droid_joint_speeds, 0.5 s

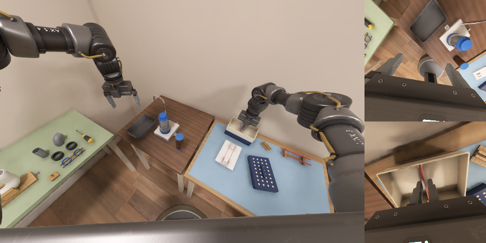R joints 81 35 -105 53 -68 6 149, 612 -423 77, 0 1 -100, -63 -78 -1, 15. L joints 118 23 -128 83 -66 28 148, 601 261 310, 0 0 -100, 0 -100 0, 110. Torso joints 782. Base. Camera 129 -3 712, 66 -2 -75, -4 -100 0

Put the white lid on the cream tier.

[0.09, 0.05, 0.03, 0.12, -0.10, -0.02, 0.00, 0.87, 0.00, 0.00, 0.00, 0.00, 0.00, 0.00, 0.00, 0.00, 0.000, 0.000, 0.000, 0.000]
